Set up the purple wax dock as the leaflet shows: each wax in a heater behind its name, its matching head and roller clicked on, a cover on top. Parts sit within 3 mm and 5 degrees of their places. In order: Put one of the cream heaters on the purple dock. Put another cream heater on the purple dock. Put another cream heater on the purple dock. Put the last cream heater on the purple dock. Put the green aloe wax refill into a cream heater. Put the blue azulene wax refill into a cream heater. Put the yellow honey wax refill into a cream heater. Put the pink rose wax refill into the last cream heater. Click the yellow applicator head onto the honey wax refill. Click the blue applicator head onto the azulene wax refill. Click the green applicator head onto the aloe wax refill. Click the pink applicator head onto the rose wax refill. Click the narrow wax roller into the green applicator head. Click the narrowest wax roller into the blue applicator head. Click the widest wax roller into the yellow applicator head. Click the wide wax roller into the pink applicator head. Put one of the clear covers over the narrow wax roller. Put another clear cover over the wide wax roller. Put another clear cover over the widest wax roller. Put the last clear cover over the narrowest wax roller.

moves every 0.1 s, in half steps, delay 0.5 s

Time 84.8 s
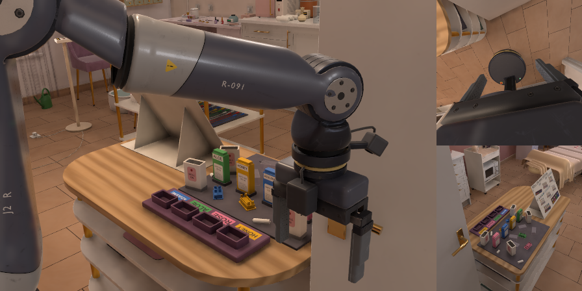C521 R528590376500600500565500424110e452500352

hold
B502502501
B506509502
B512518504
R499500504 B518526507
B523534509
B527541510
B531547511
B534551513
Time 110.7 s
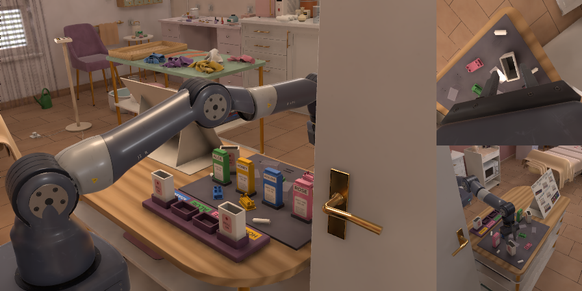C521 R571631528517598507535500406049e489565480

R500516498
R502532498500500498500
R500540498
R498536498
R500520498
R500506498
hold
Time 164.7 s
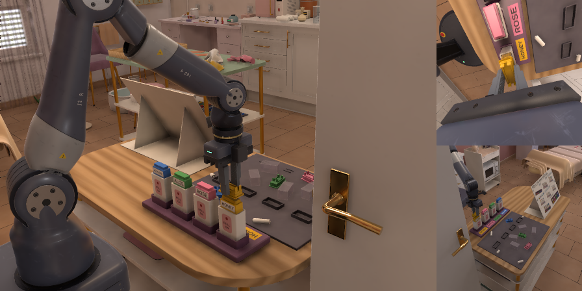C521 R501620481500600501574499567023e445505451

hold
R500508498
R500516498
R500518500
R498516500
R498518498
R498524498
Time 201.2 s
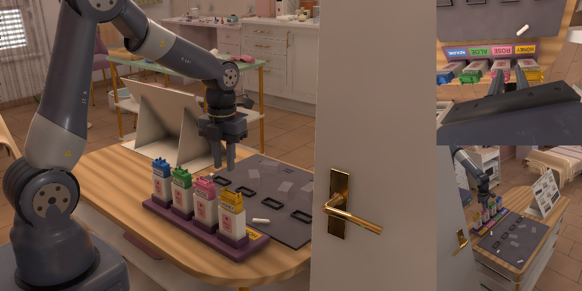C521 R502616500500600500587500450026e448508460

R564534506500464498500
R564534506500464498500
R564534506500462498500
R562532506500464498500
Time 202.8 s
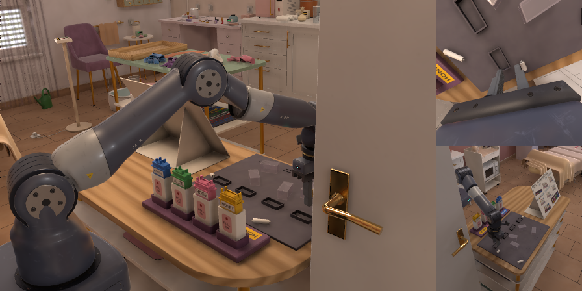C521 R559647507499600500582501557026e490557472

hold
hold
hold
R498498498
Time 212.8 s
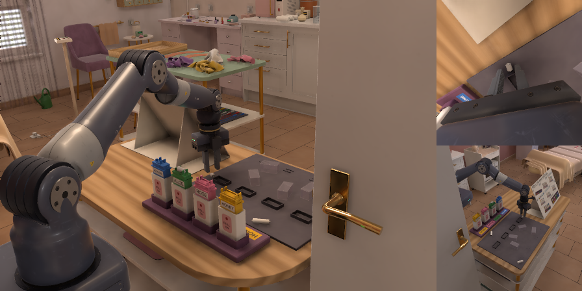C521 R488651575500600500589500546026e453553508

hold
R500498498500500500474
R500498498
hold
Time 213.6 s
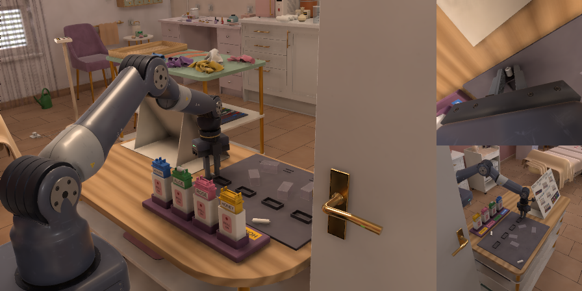C521 R488656575500600500589500546014e454556510

R477434467500496500500
R461426447500490500500
R449426433500488500500
R446434430498488500500
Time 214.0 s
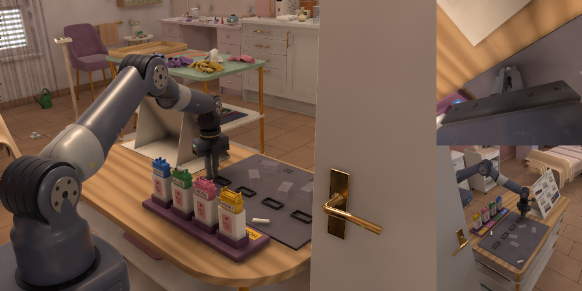C521 R488654575500600500589500546012e453554509

R444434428498488500500
R446436428498488502500
R446436426500488502500
R444436426500486500500
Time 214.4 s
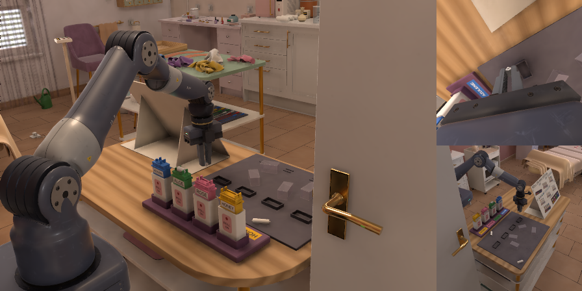C521 R480639565500600501586499551012e447535500

R441442424498486500500
R446456426498488500500
R456478440498490500500
R467498457498492502500
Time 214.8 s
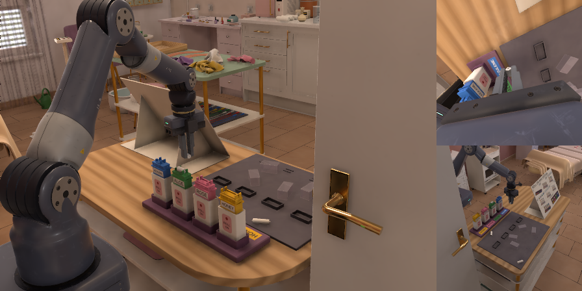C521 R469625550500600501581500559012e438518486

R484504478
hold
R500500498500500500500
hold
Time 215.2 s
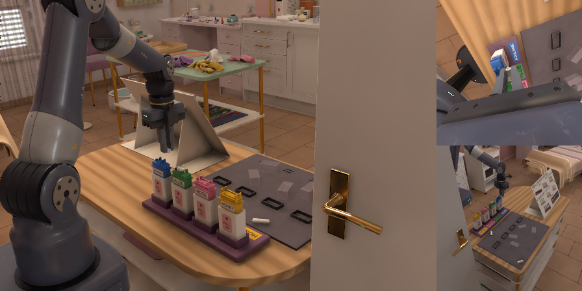C521 R458616536501600501575499566012e431508474

hold
hold
hold
hold
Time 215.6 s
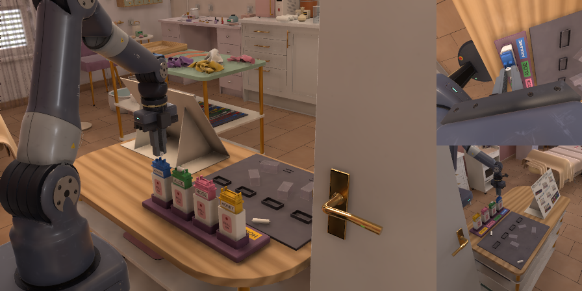C521 R455616532500600500574500567012e428506470

R500504498
R498510500
R498514500
R500512500
R502506498
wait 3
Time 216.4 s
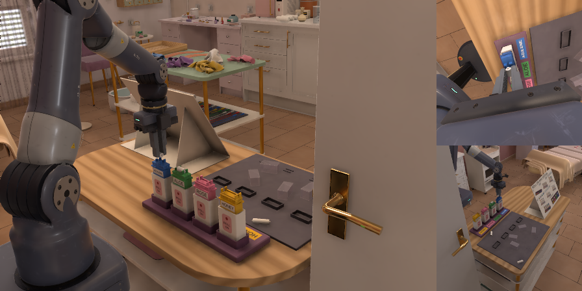C521 R454618532500600500574500567012e429507471

hold
R500500498500498500510
R500500498500498500507
hold
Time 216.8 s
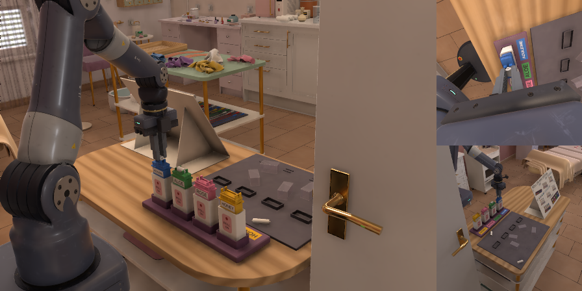C521 R454619532500600500574500567012e429507472

hold
R500498500
R500492500
R500488498
R502490498
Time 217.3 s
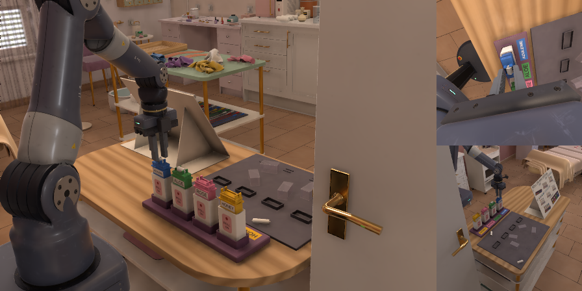C521 R454620532500600500573500568019e429507472

hold
hold
R499500496500500500481
hold
R500498498
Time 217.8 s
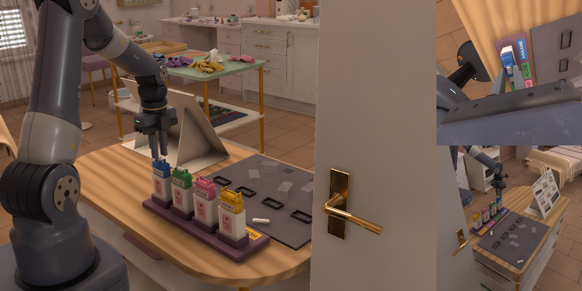C521 R454618532500600500573500568019e429506471

hold
R500500498
R500508498
R500518498
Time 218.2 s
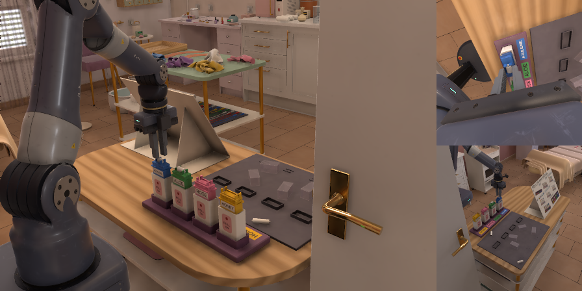C521 R454618532500600500573500568007e429506471

R502522500
R500524498
R500526498
hold
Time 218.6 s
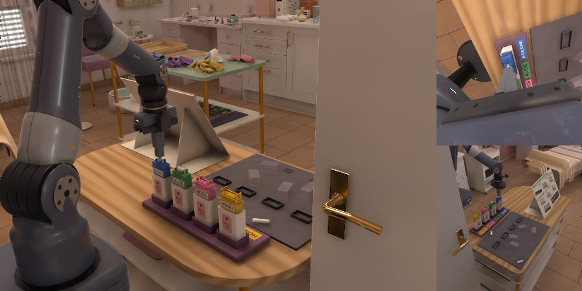C521 R454619532500600500573500568000e429507471

hold
R499502496
R507482493500498500526
R540476482502490500500
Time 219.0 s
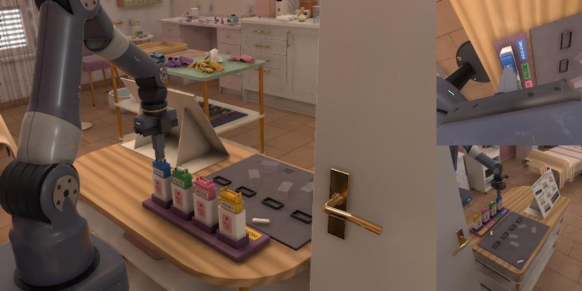C521 R454620533500600500573499568000e429507472

R574480466500482500500
R593492459500478500500
R594500457500476500500
R594508457500476500500
R591518459500478498500
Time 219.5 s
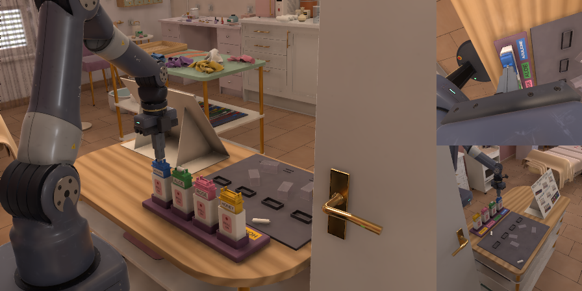C521 R456617532500600500572500569009e430506469

R585536460500478498500
R578552465500480500500
R576560466500482500500
R576562466500482498500
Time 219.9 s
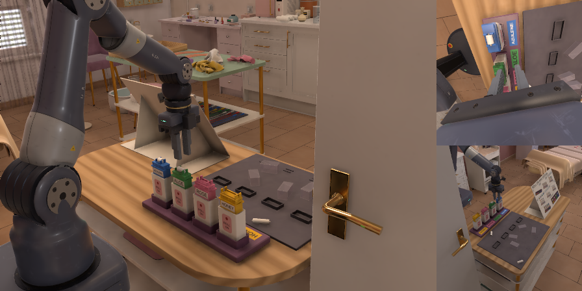C521 R476616523500600500559500581026e438507467

R576562466500480498500
R576562466500480498500
R574564466500482498500
R568562469500484498500
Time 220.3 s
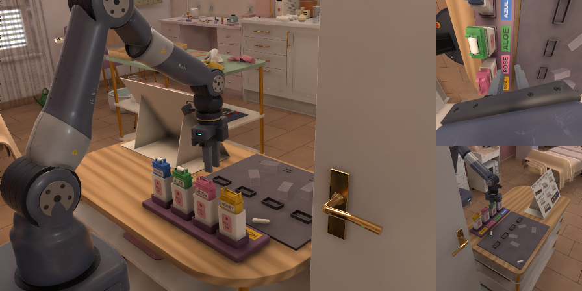C521 R494626515499600500545500589026e450513469

R549554478502488498500
R530542485500492498500
R513520494500496498500
hold
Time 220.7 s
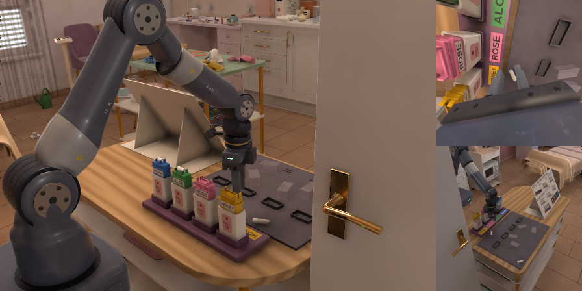C521 R511640507499600500532500595026e465523471

R498498498
hold
hold
hold
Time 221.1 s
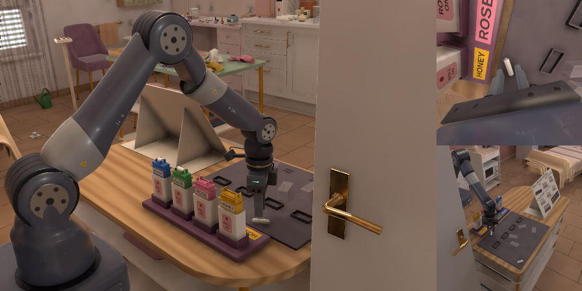C521 R521651503500600500523500597026e472530472

R498498498
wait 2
R498508498
R498518498
R498522498
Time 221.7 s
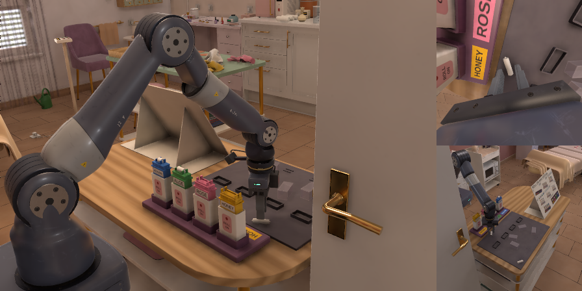C521 R521651503500600500523500597026e472529472

R500522498
R500512498
hold
hold
R498498498500500500474
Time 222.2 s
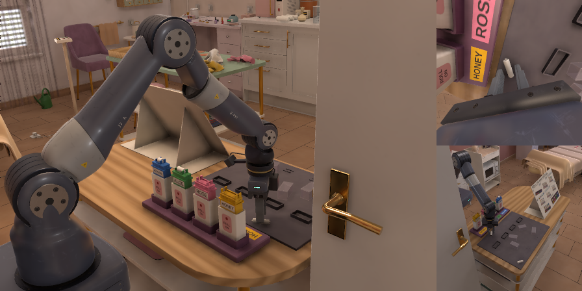C521 R521654503500600500523500597026e473531473

hold
hold
hold
hold
hold
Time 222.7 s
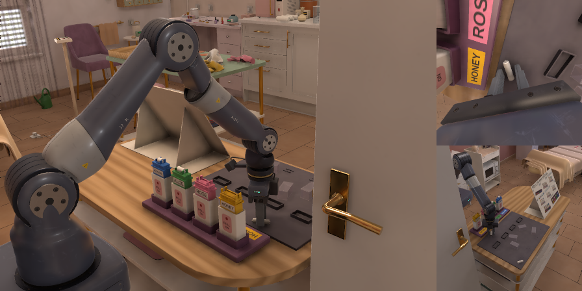C521 R521656503500600500524500597026e474532473

R498488498500502500500
R495470495500504500500
R490448487500508500500
R482426478500516500500
R475416472500520500500
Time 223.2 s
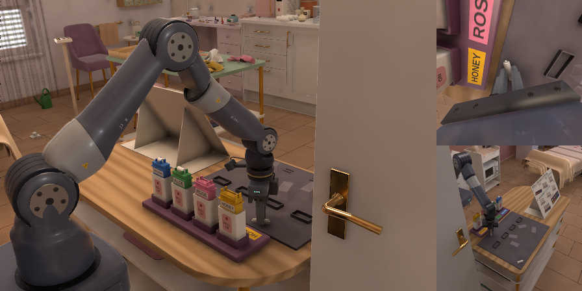C521 R520656503500600500523500597012e474532473

R470414466500522502500
R470416466500526502500
R470414464500528500500
R468420463500528500500
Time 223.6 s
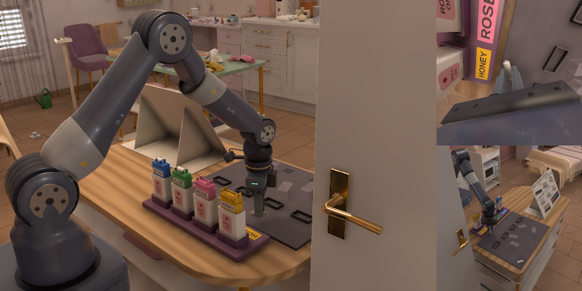C521 R518645501501600500531500595012e468525469

R465428461500528502500
R463448459498530502500
R465476459498530500500
R470496464500526500500
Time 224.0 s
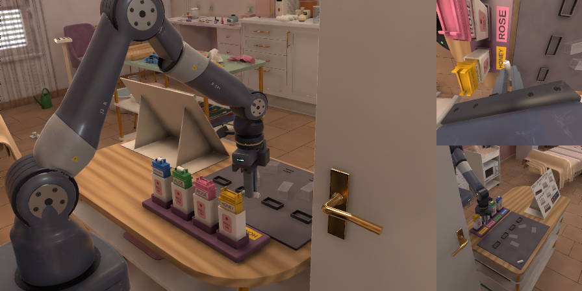C521 R512626493501600500548499588012e456512460

R478506475500520500500
R488506486500512500500
R495502493
hold
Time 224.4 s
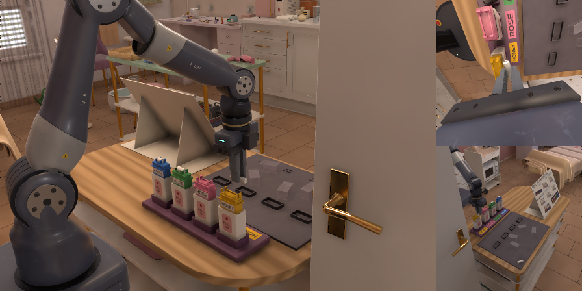C521 R505615485500600500567500575012e445505452

hold
R500500500
hold
hold
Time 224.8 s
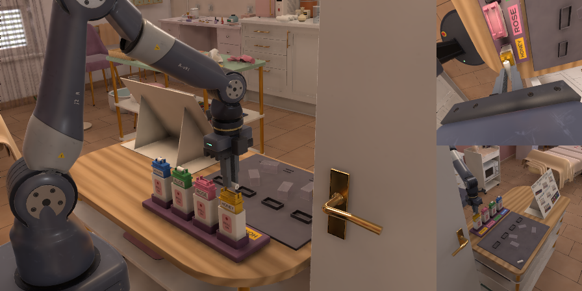C521 R501616481500600500574500567012e443504450

R502502500
hold
hold
hold
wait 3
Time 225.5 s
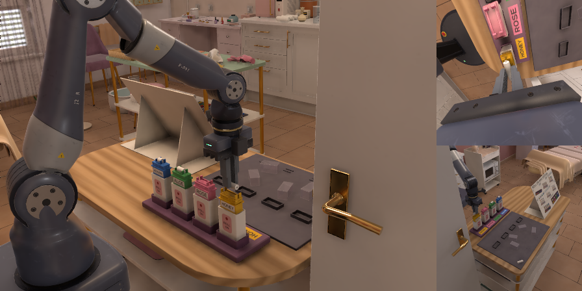C521 R502616481500600500574500568012e443504450

R498508498
R497518496
R498522498
R500518500
R500510500
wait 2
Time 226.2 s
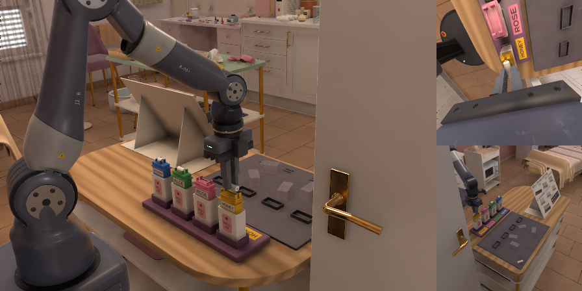C521 R501618481500600500574500568012e444504451

R500500498500500500510
R500500498500500500507
hold
hold
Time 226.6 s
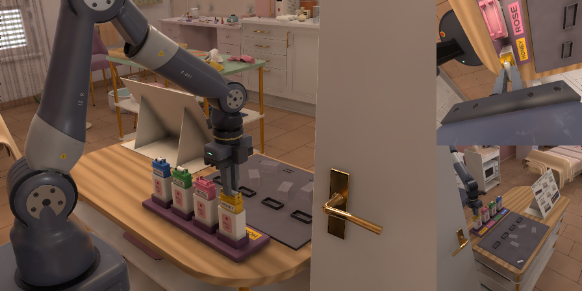C521 R501621481500600500574500568012e446505451

R500496500
R500486500
R500476498
R498480498
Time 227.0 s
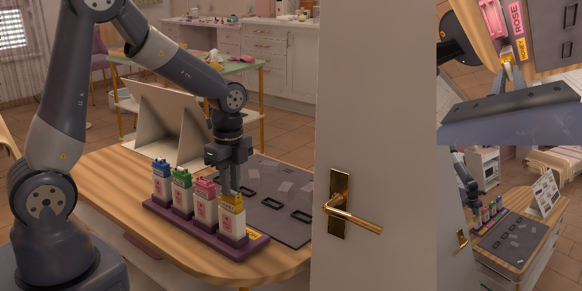C521 R501621481500600500574500568019e446505451

hold
hold
R500500500500500500481
hold
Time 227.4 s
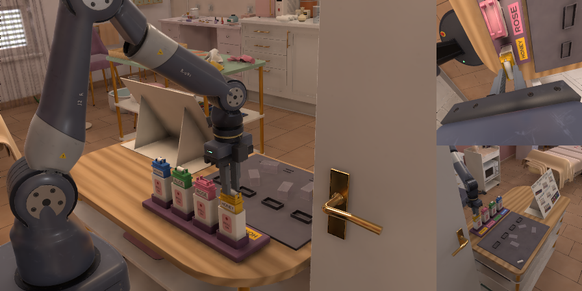C521 R501619481500600500574500568019e444504451

hold
hold
hold
hold
R500500498
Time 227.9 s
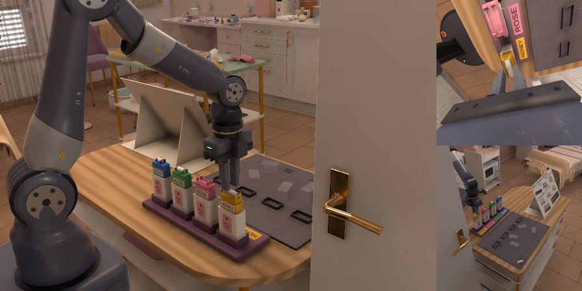C521 R501618481500600500574500568015e444504450

R500510498
R500518498
R500522500
R498524498
R498524498
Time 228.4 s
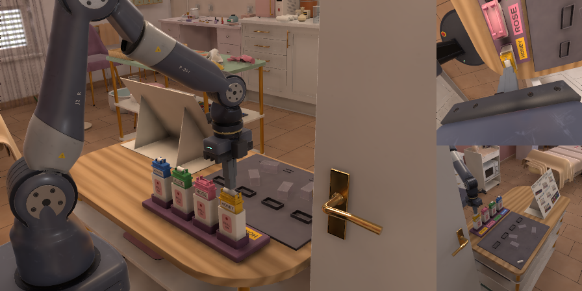C521 R501618481500600500574500568000e444504450

hold
hold
R500502498
R504480501498498500540
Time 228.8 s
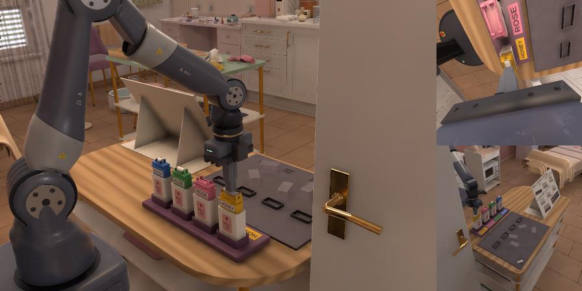C521 R502619481501600501574499568000e445505451

R535474519493490495540
R567480538488482488540
R580502546485478484540
R580516546485478484536
R580524546487478484500
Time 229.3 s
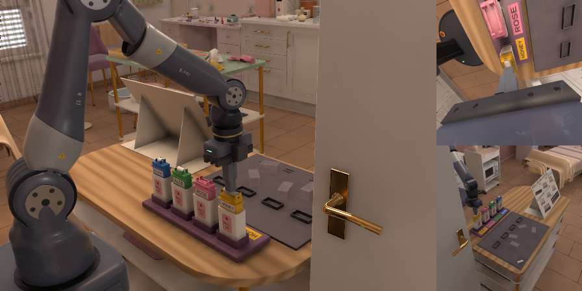C521 R502619481500600500574500568000e444505451

R580530546489476481500
R582532546489476481500
R581532548491478481500
R578532546493478481500
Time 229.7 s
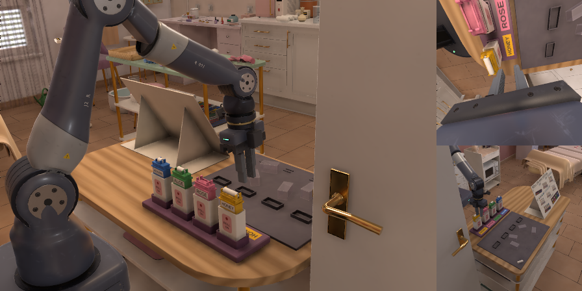C521 R516617489510599492564500577032e453510459

R580532546493476479500
R580530546493476479500
R581530548493478479500
R581530548495478479500
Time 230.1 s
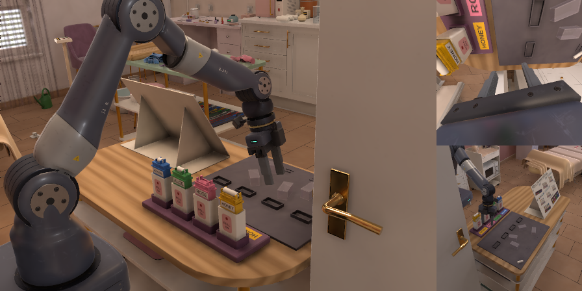C521 R534624500524596486549501587055e463521469

R581530550497476478500
R579528548497478478500
R581530550497478478500
R583530552499476478500
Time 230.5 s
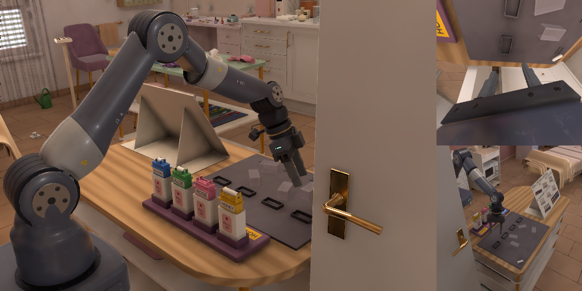C521 R551631510540591486533500594055e472533477

R581530550499476478500
R579528548501478478500
R577528549501478478500
R559526537501482484500
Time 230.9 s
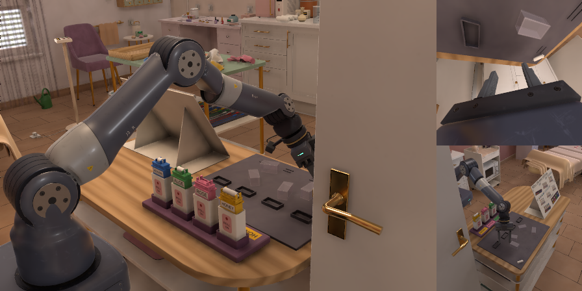C521 R569638522555583490517500598055e479549484

R541524526502486488500
R522512513
hold
hold
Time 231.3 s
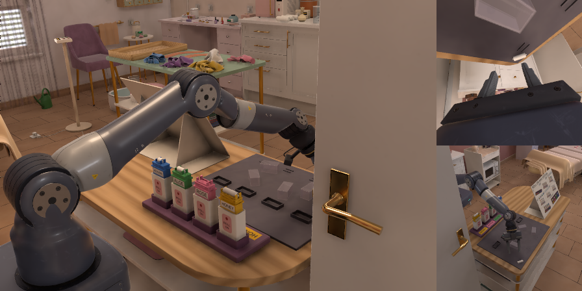C521 R587646533568573500500500600055e485569487

hold
hold
hold
R497498496
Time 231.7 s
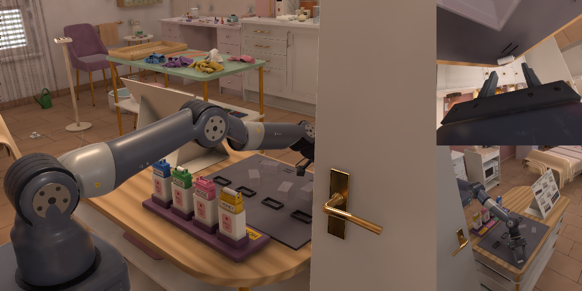C521 R594650538573569506492500600055e487580488

R497496496
R498496498
hold
hold
hold
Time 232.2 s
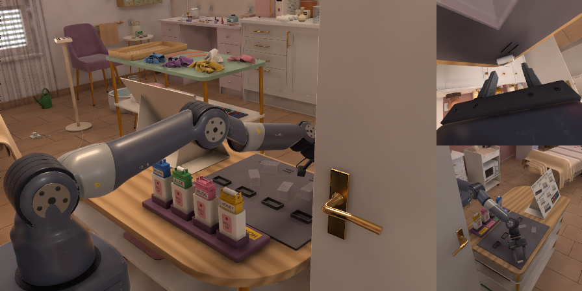C521 R594650538573568506492500600055e487579488

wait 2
R498510498
R495520497
R497524496
R498522498
R500512498
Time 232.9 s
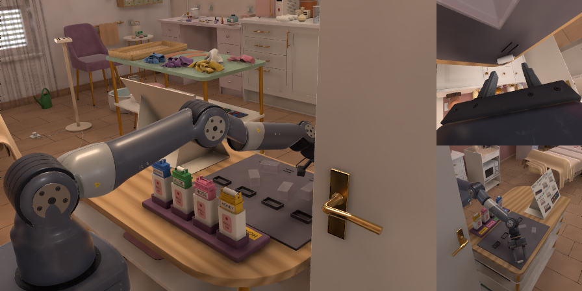C521 R594650538573568506492500600055e487579488

hold
R498498498
R498500498500500500496
hold
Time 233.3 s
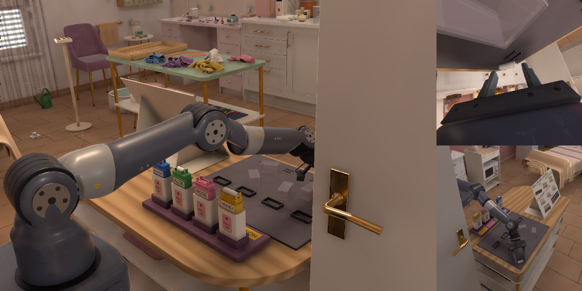C521 R594655538573568506492500600055e487582488

R500498498500500500496
R500496498500500500496
R498498498500500500496
R498498498500500500496
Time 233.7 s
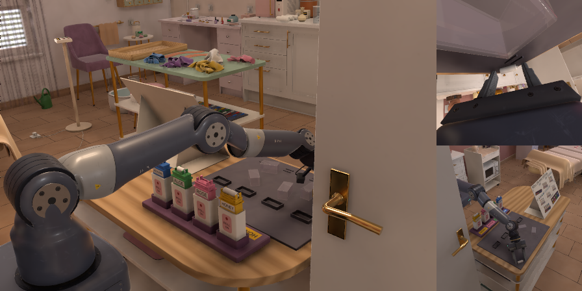C521 R594655538573568506492500600053e487583488

R498498498500500500496
R500498498500500500496
R500498500500500498496
hold
